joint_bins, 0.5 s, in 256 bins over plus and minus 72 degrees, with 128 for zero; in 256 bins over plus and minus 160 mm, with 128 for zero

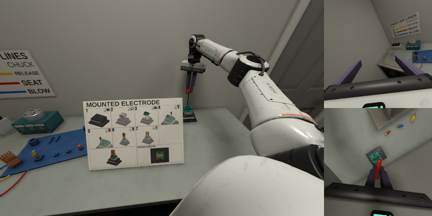R joints 112 58 -102 41 -88 103 -122, 488 -607 1088, 0 0 -100, 97 23 0, 15. L joints 9 74 60 129 -110 94 7, 399 490 1341, 94 21 -26, 11 -93 -34, 128. Torso joints 386. Base. Head -42 34. Camera 136 -59 1374, 62 -55 -56, -67 -74 0

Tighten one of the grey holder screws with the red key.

127 129 130 129 127 128 62 0 128 128 128 128 128 128 128 255 128 128 128 128 128 128
